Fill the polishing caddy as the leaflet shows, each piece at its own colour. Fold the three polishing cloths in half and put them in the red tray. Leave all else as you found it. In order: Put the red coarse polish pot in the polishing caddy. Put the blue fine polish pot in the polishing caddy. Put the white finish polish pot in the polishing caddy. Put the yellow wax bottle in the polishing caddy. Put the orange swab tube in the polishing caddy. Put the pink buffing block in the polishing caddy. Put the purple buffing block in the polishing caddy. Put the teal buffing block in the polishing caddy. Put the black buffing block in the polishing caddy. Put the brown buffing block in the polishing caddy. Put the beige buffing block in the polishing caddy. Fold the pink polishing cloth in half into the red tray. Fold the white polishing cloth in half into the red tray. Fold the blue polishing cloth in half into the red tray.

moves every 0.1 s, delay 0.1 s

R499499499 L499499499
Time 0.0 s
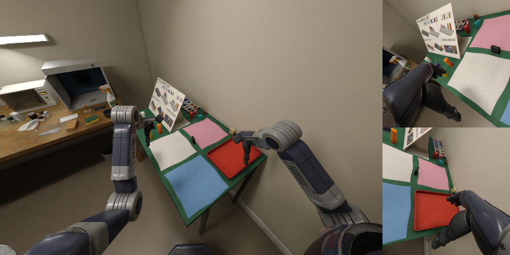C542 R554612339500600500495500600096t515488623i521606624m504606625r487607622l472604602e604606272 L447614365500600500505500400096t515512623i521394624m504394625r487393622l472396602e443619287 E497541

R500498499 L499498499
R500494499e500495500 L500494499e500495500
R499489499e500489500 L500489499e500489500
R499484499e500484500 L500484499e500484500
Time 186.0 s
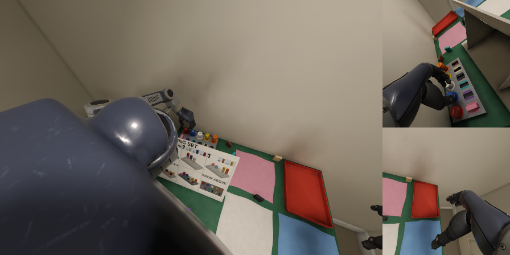C552 R620607250500600500579500562096t515488623i521606624m504606625r487607622l472604602e596601171 L493655373499600500404499527026t515474625i524433625m507433626r490460566l479461560e422581328 E552552

L522464489500492500500
L522466487500491500500
L523469486500491499500
L523471486500492499500e500481504
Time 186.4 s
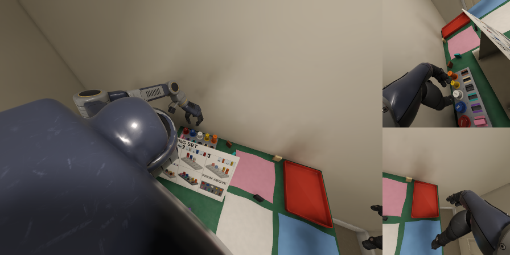C552 R620607250500600500579500562096t515488623i521606624m504606625r487607622l472604602e596601171 L504638368500600500401500514027t515474625i524433625m507433626r490460566l479461560e419570328 E552552

L522474486500492500500e502479506
L521478486500493500500e504480507
L519481487500494500500e505482507
L517482487500494499500e505482507
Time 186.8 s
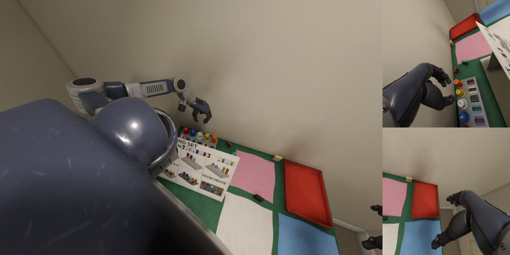C552 R620607250500600500579500562096t515488623i521606624m504606625r487607622l472604602e596602171 L514628362499600500400499503027t515474625i524433625m507433626r490460566l479461560e421561331 E552552

L516484488500495499500
L514487489500496500500
L509492493500497500500
L503497497
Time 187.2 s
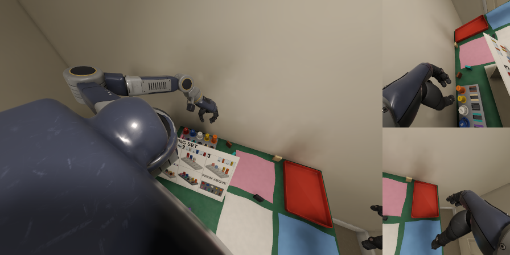C552 R620607250500600500579500562096t515488623i521606624m504606625r487607622l472604602e596602171 L520623358500600500400500497027t515474625i524433625m507433626r490460566l479461560e422555333 E552552

hold
hold
hold
hold
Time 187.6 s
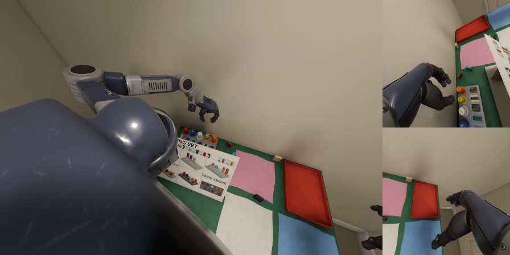C552 R620607250500600500579500562096t515488623i521606624m504606625r487607622l472604602e596602171 L520623358500600500400500496027t515474625i524433625m507433626r490460566l479461560e423555333 E552552

L499500499
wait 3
B498499500
B493494500
B485488500
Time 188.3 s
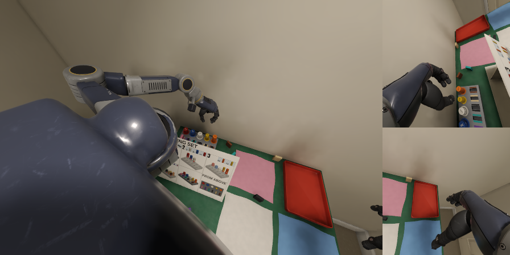C552 R620607250500600500579500562096t515488623i521606624m504606625r487607622l472604602e596602170 L520623358500600500400500496027t515474625i524433625m507433626r490460566l479461560e422555333 E552552

B477482500
B470477500
B463471500
B458467500
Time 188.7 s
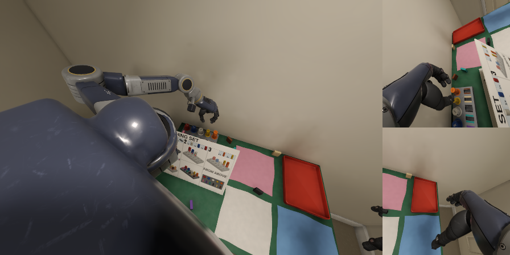C553 R619607249500600500579500562096t515488623i521606624m504606625r487607622l472604602e595602169 L519623357500600500400500496027t515474625i524433625m507433626r490460566l479461560e422554331 E552552

B454464500
B451461500
B448459500
B447459501
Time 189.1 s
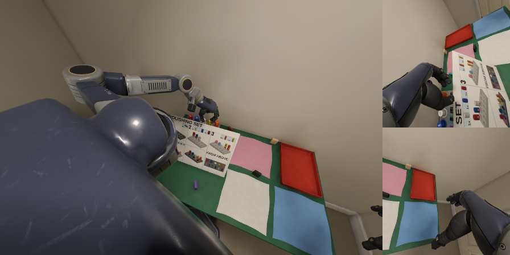C552 R620607250500600500579500562096t515488623i521606624m504606625r487607622l472604602e596602170 L520623358500600500400500496027t515474625i524433625m507433626r490460566l479461560e422555333 E552552

B447459501
B449460500
B452462500
B456466500
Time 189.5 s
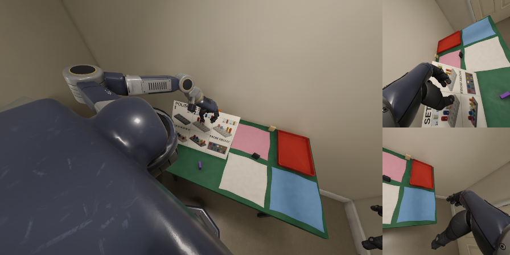C552 R620607251500600500579500562096t515488623i521606624m504606625r487607622l472604602e595602168 L520622358500600500400500496027t515474625i524433625m507433626r490460566l479461560e422555331 E552552

B460469500
B466474500
B473479500
B481485500
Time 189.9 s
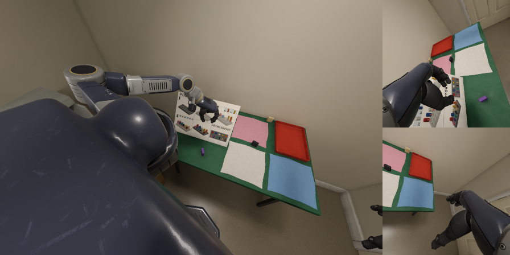C552 R620607251500600500579500562096t515488623i521606624m504606625r487607622l472604602e596602172 L520622359500600500400500496027t515474625i524433625m507433626r490460566l479461560e423555335 E552552

B488490500
hold
hold
hold
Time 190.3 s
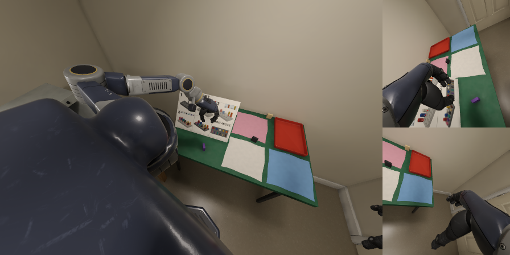C552 R620607251500600500579500562096t515488623i521606624m504606625r487607622l472604602e596602172 L520622359500600501400500496027t515474625i524433625m507433626r490460566l479461560e423555335 E552552

hold
hold
hold
hold
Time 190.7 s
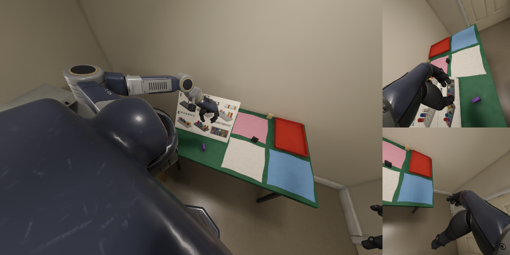C552 R620607250500600500579500562096t515488623i521606624m504606625r487607622l472604602e596602170 L520623358500600500400500496027t515474625i524433625m507433626r490460566l479461560e422555333 E552552

hold
hold
hold
L499507499
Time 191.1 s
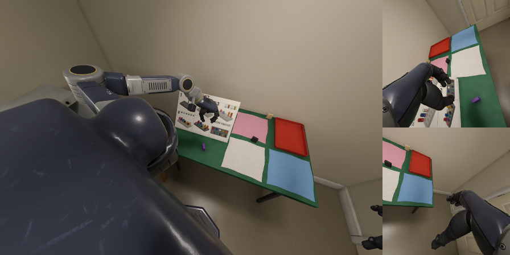C552 R620607250500600500579500562096t515488623i521606624m504606625r487607622l472604602e596602171 L520623358500600500400500496027t515474625i524433625m507433626r490460566l479461560e423555333 E552552

L499515498
L499520499
L500522499
L500526499500499500500e505512504
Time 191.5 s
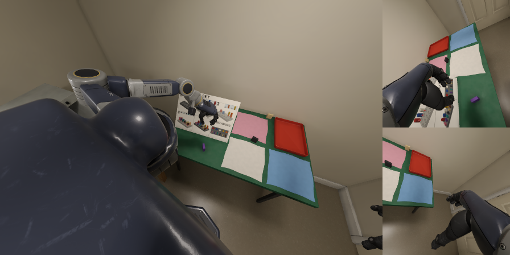C552 R620607250500600500579500562096t515488623i521606624m504606625r487607622l472604602e596602171 L520628358500600500400500496027t515474625i524433625m507433626r490460566l479461560e423558334 E552552

L500529500e505513504
L500531500e505518503
L499534499e505520502
L499535499e506520502
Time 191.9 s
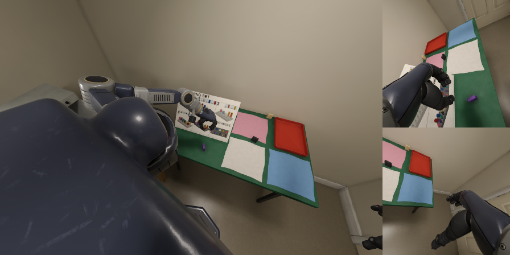C552 R620606250500600500579500562096t515488623i521606624m504606625r487607622l472604602e596601171 L520641358500600500400500495027t515474625i524433625m507433626r490460566l479461560e425565335 E552552

L499536499501499500500
L500536499
L500535499
L500533500500499500500e507521499
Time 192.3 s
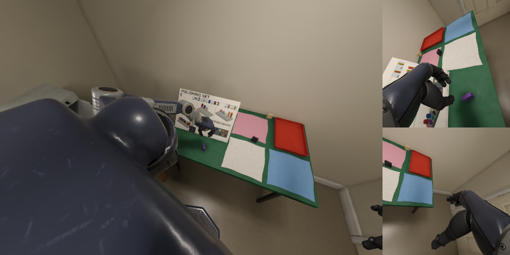C552 R620607250500600500579500562096t515488623i521606624m504606625r487607622l472604602e596601171 L520657358500600500400500494027t515474625i524433625m507433626r490460566l479461560e427575335 E552552

L499529500e507518499
L499526499e506516498
L500523499
L500520499
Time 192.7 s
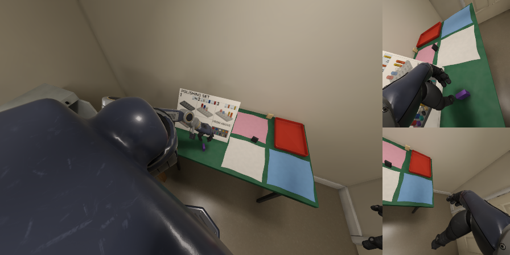C552 R620607250500600500579500562096t515488623i521606624m504606625r487607622l472604602e596601171 L520671358500600500400500493027t515474625i524433625m507433626r490460566l479461560e430584334 E552552

L499517499
L499510499
hold
hold
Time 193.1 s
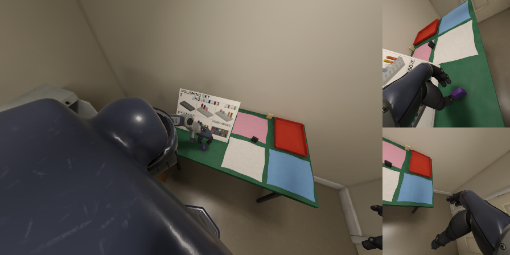C552 R620607250500600500579500562096t515488623i521606624m504606625r487607622l472604602e596602171 L520679358500600500400500493027t515474625i524433625m507433626r490460566l479461560e432589333 E552552

hold
hold
L500506500
L500514499
L500519498
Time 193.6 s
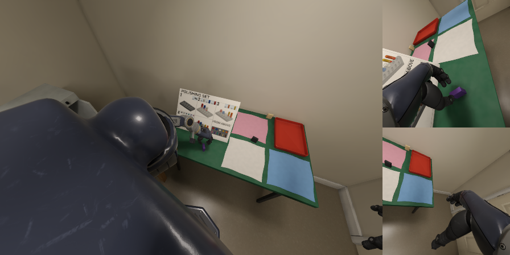C552 R620607250500600500579500562096t515488623i521606624m504606625r487607622l472604602e596602171 L520681359500600500400500493027t515474625i524433625m507433626r490460566l479461560e432590333 E552552

L500521498
L500519499e507513496
L499516499e506510497
L499509499
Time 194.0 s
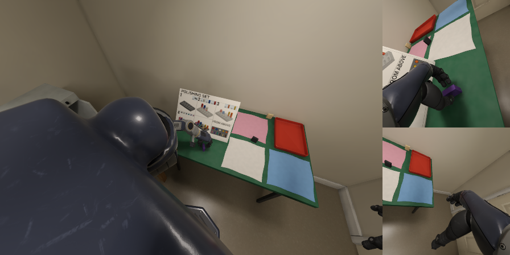C552 R620607250500600500579500562096t515488623i521606624m504606625r487607622l472604602e596602171 L520690358500600500400500493027t515474625i524433625m507433626r490460566l479461560e436598330 E552552

L500502499
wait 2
Lt500494500i500504500m500505500
Lt500493500i500505500m500506500
Li500505500m500506500
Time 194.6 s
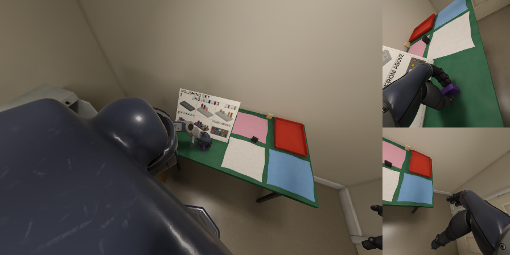C552 R620607250500600500579500562096t515488623i521606624m504606625r487607622l472604602e596602171 L520691358500600500400500493023t515472625i524434626m507435626r490460566l479461560e436598330 E552552

Lt500494500i500506500m500506500
Lt500495500i500505500m500506500
Lt500495500i500506500m500506500
Lt500497499i500501500m500502499
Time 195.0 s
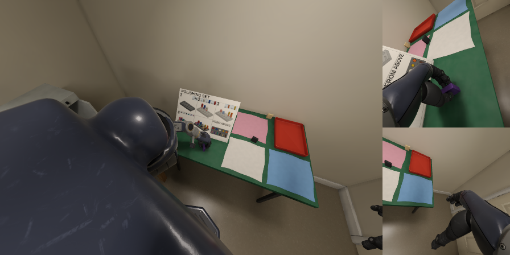C552 R620607250500600500579500562096t515488623i521606624m504606625r487607622l472604602e596602171 L520691358500600500400500493012t515467625i524440626m507441626r490460566l479461560e436598330 E552552

Lt501491497i499503499m499503498r500500499l500500499
Lt501485495i498505498m499506497r500500497l501500497
Lt502483494i498507497m499508496
Li499508497r500500497l501499497
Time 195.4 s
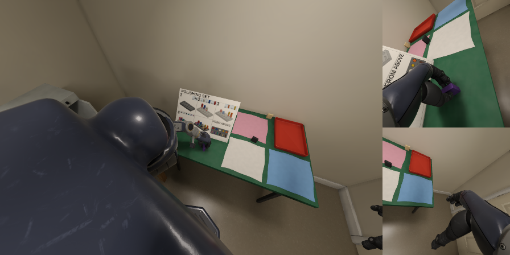C552 R620607250500600500579500562096t515488623i521606624m504606625r487607622l472604602e596602171 L520691358500600500400500493010t515466625i524441626m506441626r490460565l479461559e436598330 E552552

Lm500509496r500500497l501499497
Lt501485495r500500497
Lr500500497l500500498
Lr500500497l500500498
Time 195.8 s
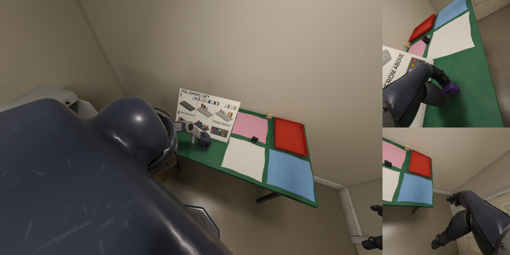C552 R620607250500600500579500562096t515488623i521606624m504606625r487607622l472604602e596602171 L520691358500600500400500493009t515465624i524441625m507441626r490460561l479460555e436598330 E552552

hold
Lr500499497l500499498
hold
hold
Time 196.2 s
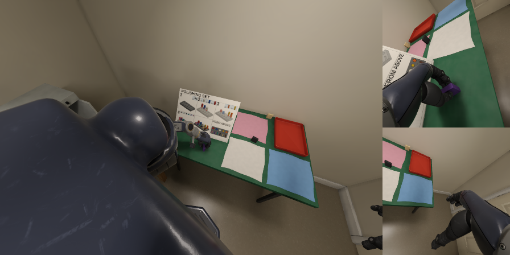C552 R620607250500600500579500562096t515488623i521606624m504606625r487607622l472604602e596602171 L520691358500600500400500493009t515465624i524441625m507441626r491460558l479460552e436598330 E552552

Lr499499499l500499499
L499498499
L499497499
L499496499r500498499
L500495499
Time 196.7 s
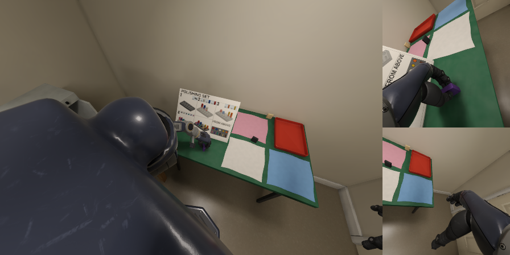C552 R620607250500600500579500562096t515488623i521606624m504606625r487607622l472604602e596602171 L520690358500600500400500493009t515465624i524441625m507441626r490459556l478458551e436598330 E552552

L500494499
L500492499
L499490500
L499488500
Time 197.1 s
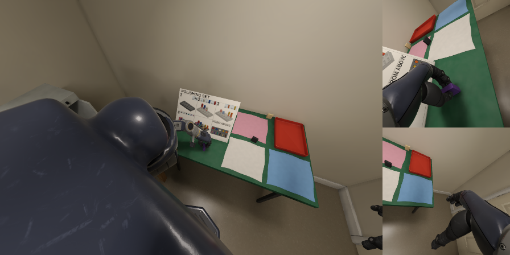C552 R620607250500600500579500562096t515488623i521606624m504606625r487607622l472604602e596602171 L520687358500600500400500493009t515465624i524441625m507441626r490457556l478458551e434595331 E552552

L498487500500501499500
L496486501500502500500
L496485501500503500500e496489504
L496485502500503500500
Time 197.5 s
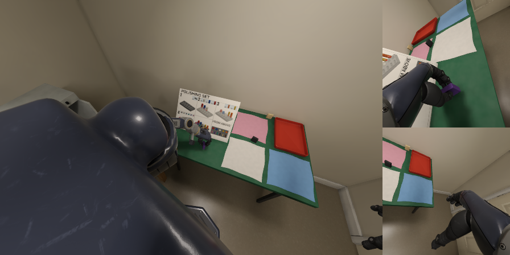C552 R620607250500600500579500562096t515488623i521606624m504606625r487607622l472604602e596602171 L519682359500600500400500495009t515465624i524441625m507441626r490457556l478458551e432592331 E552552

L496484502500503500500
L495482502500503500500
L495481502500503500500
L494480503500503500500
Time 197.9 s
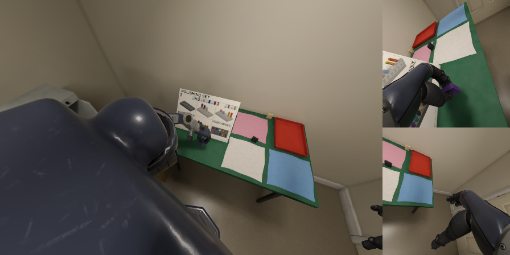C552 R620607250500600500579500562096t515488623i521606624m504606625r487607622l472604602e596602171 L518676360500600500400500500009t515465624i524441625m507441626r490457556l478458551e430589332 E552552

L494478503500504500500
L494477503500504500500e494486502
L493476503500504500500e494485502
L493474503500504500500e494485501
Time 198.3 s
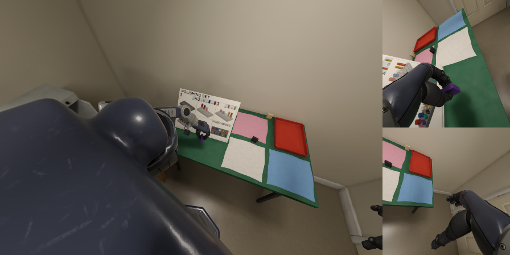C552 R620607250500600500579500562096t515488623i521606624m504606625r487607622l472604602e596602171 L515666361500600500400500505009t515465625i524441625m507441626r490457556l478458551e427584332 E552552

L492473504500505500500
L492472504500505500500
L493472504500505500500
L493471504500505500500
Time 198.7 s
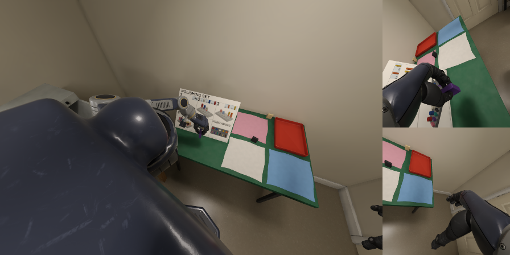C552 R620607250500600500579500562096t515488623i521606624m504606625r487607622l472604602e596602171 L512655363500600501401500512009t515465624i524441625m507441626r490457556l478458551e424578332 E552552

L492472503500505500500e496485501
L492472503500504500500e497485501
L493472504500504500500e498487501
L493474504500505500500e499487502
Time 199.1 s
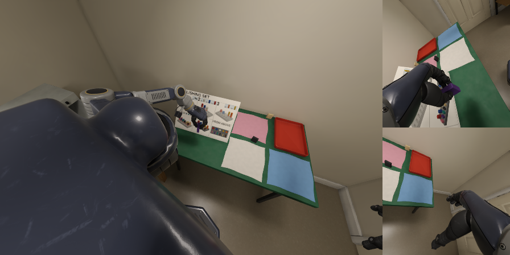C552 R620607250500600500579500562096t515488623i521606624m504606625r487607622l472604602e596602171 L509642365500600501402500519009t515465624i524441625m507441626r490457556l478458551e422572331 E552552

L493476503499504500500e499487502
L493476503500504500500
L494477503500504500500
L494479503500503500500
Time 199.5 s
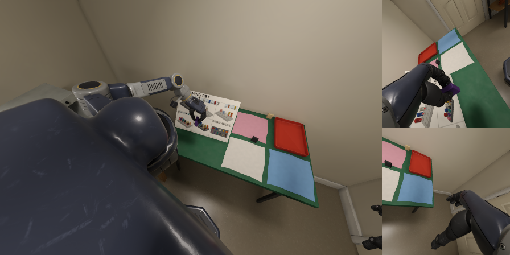C552 R620606250500600500579500562096t515488623i521606624m504606625r487607622l472604602e596601171 L506630367500600501404500526009t515465624i524441625m507441626r490457556l478458551e421565331 E552552

L495481502500503500500
L495483502500503500500
L495484502500503500500e501489502
L496484501500503500500e501488502
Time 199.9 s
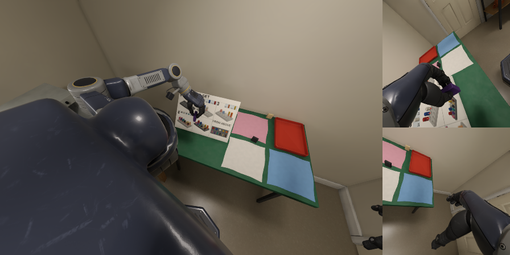C552 R620606250500600500579500562096t515488623i521606624m504606625r487607622l472604602e596601171 L504623369501600501405500530009t515465624i524441625m507441626r490457556l478458551e421563331 E552552

L496485501500502500500e502494502
L496487501500502500500e501497501
L497492500e501495502
Le501498501
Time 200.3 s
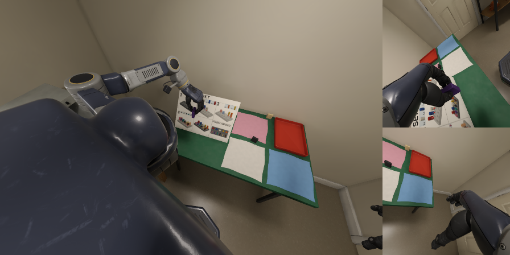C552 R620607250500600500579500562096t515488623i521606624m504606625r487607622l472604602e596602171 L502617370501600501406500534009t515465624i524441625m507441626r490457556l478458551e421559332 E552552

hold
hold
hold
B504503500
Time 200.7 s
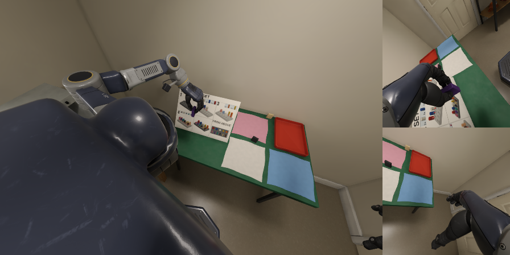C552 R620606250500600500579500562096t515488623i521606624m504606625r487607622l472604602e596601171 L502616370501600501406500534009t515465624i524441625m507441626r490457556l478458551e421559332 E552552

B511509500
B519515500
L501502504 B526521500
B533527500
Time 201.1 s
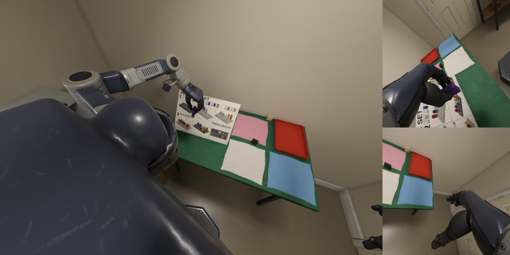C552 R620606251500600501579500562096t515488623i521606624m504606625r487607622l472604602e596601171 L503615371501600501406500534009t515465624i524441625m507441626r490457556l478458551e421559332 E552552

B539531500
B544535500
B548538500
B551540500
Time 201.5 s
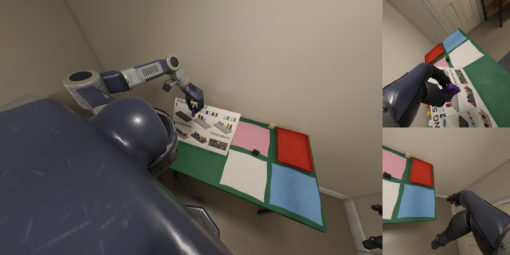C552 R620606251500600500579500562096t515488623i521606624m504606625r487607622l472604602e595601168 L503616370501600501406500534009t515465624i524441625m507441626r490457556l478458551e421559329 E552552

B552541500
B552542500
B552541500
B550540500
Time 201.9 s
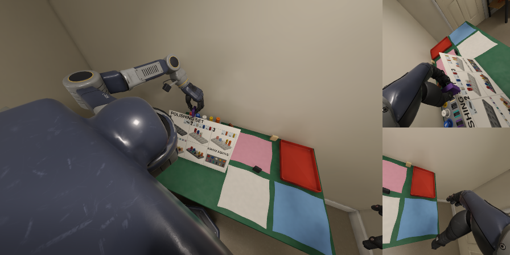C552 R620606250500600500579500562096t515488623i521606624m504606625r487607622l472604602e596601170 L502616370501600501406500534009t515465624i524441625m507441626r490457556l478458551e421559331 E552552

B547537500
B543534500
B537530500
B531525500
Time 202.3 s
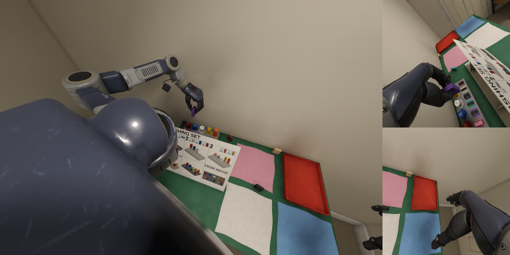C552 R620606250500600500579500562096t515488623i521606624m504606625r487607622l472604602e595601167 L502616369501600500406500534009t515465624i524441625m507441626r490457556l478458551e420558328 E552552

B525519500
B517514500
B509508500
hold
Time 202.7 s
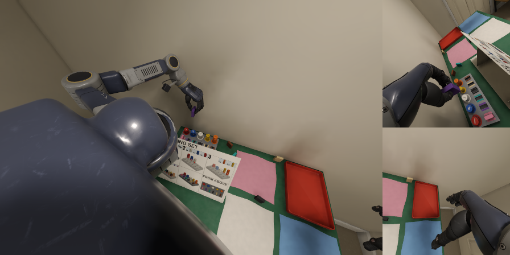C553 R619606250500600500579500562096t515488623i521606624m504606625r487607622l472604602e595601169 L502616369501600500406500534009t515465624i524441625m507441626r490457556l478458551e420558330 E552552

hold
hold
hold
hold
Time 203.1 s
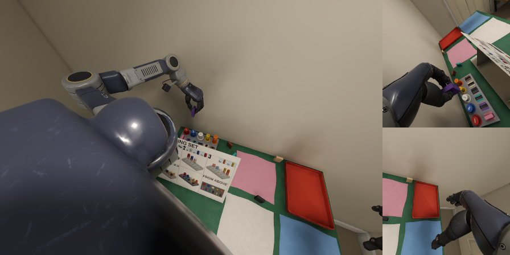C552 R620606251500600500579500562096t515488623i521606624m504606625r487607622l472604602e596601172 L502615370501600501406500534009t515465624i524441625m507441626r490457556l478458551e421559332 E552552

hold
hold
hold
hold
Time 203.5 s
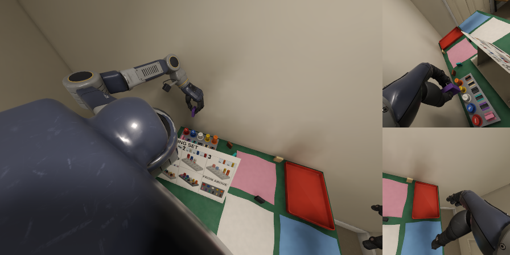C552 R620606250500600500579500562096t515488623i521606624m504606625r487607622l472604602e596601170 L502616370501600500406500534009t515465624i524441625m507441626r490457556l478458551e421559331 E552552

hold
L499505499
L497511500
L496513501
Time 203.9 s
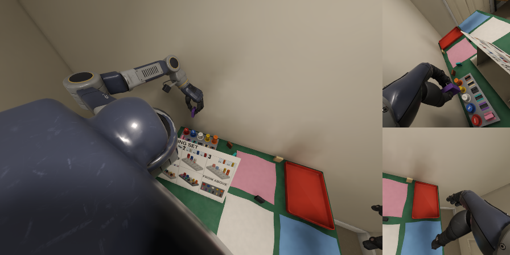C552 R620606250500600500579500562096t515488623i521606624m504606625r487607622l472604602e596601171 L502618370500600501406500534009t515465624i524441625m507441626r490457556l478458551e421560332 E552552

L496513501500501500500t502485495
L496514500
L496516499e501507500
L495518499e501508500
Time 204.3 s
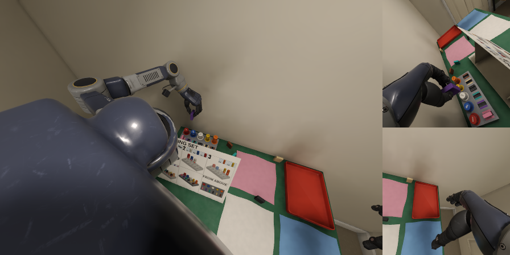C552 R620606250500600500579500562096t515488623i521606624m504606625r487607622l472604602e596601171 L501624371501600500406500535009t515465625i524441625m507442626r490457556l478458551e421563331 E552552

L495519500e501509500
L495521500500501500500e502510501
L495521500
L495523500
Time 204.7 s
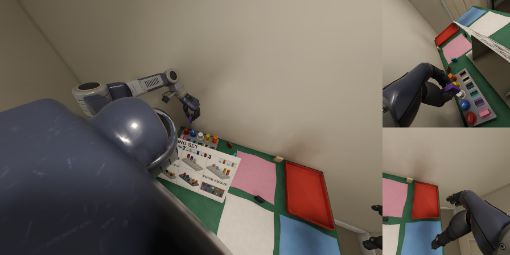C552 R620606250500600500579500562096t515488623i521606624m504606625r487607622l472604602e596601171 L498634371500600500407500536009t515465625i524441625m507442626r490457556l478458551e421568331 E552552

L495524500500501500500
L495525499
L496525498e503510500
L496525499
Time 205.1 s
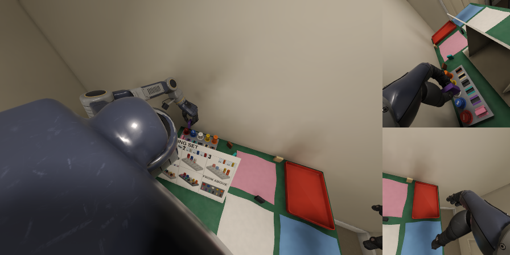C552 R620606250500600500579500562096t515488623i521606624m504606625r487607622l472604602e596601171 L496646371501600500407501537009t515465625i524441625m507442626r490457556l478458551e423574331 E552552

L496525499501501500500
L497524498
L497522497501500500500
L496521497501499500500
